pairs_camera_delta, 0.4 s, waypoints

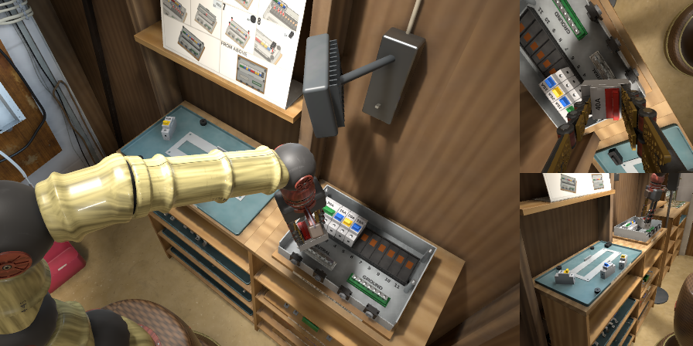R 113 129 864, 21 50 84, -91 41 -2, 43. Base. Camera 919, -1 -61 -79

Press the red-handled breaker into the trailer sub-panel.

position x=+114 y=+37 z=-9 rotation rx=-7.1 ry=-11.3 rz=-11.8 grip=-10 | base forward=+0 left=+0 turn_left=+0.0
